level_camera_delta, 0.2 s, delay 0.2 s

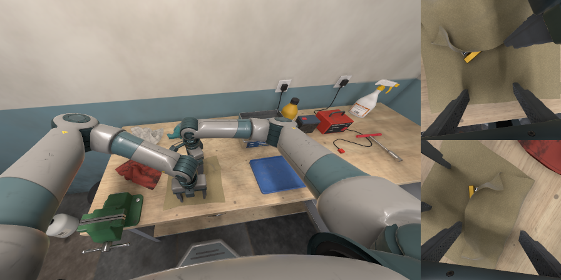R -79 629 389, 0 100 0, -48 0 87, 120. L -80 661 233, 0 100 0, 99 0 14, 92. Base. Head -8 48. Camera 1578, 0 75 67, 100 0 0

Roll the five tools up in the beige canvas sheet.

R495511506500496500505 L500503500 B500500500
